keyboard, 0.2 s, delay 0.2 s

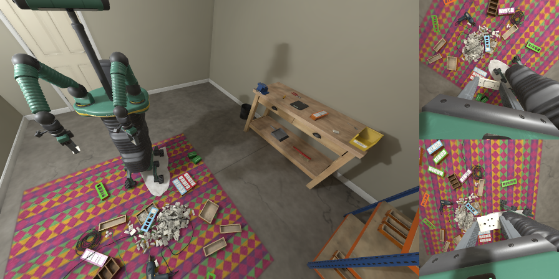R -855 789 605, 0 100 0, -69 0 72, 55. L -496 788 695, 0 100 0, -84 0 54, 55. Base. Camera 1864, 5 72 69, 100 -7 0

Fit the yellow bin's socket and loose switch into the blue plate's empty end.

R> a1 x10 L> a1 x10 B 54 -17 3.5
